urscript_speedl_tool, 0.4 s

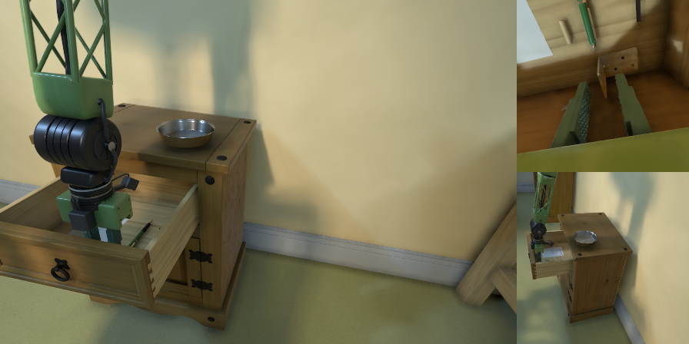R -277 417 371, -1 100 -5, 99 0 -14, 33. Base. Camera 944, 4 48 88, 100 -8 0

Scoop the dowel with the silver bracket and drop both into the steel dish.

speedl(in_tool([-0.001, -0.001, 0.031, 0.00, 0.08, 0.01]), a=5)
rq_move(174)
set_base([0.000, 0.000, 0.000])
